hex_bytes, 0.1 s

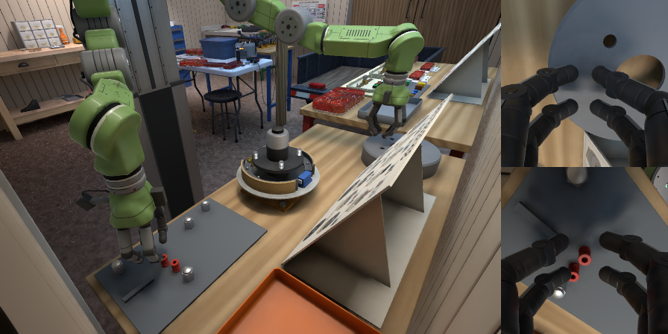R -212 396 359, 0 100 0, -10 0 99, 26, tips 18 -21 146, 18 21 147, -18 22 146, -18 -22 146. L 395 367 773, -1 100 0, 76 1 -65, 11, tips 19 14 146, 18 -14 147, -18 -14 147, -18 13 147. Base. Camera 450, -3 53 85, 100 5 0

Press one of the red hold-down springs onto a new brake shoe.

800800800800800800CAC8008008008008008008008008008008008008017FA7FC7FD80A803EA7800800800800800800800800800800800800800800800
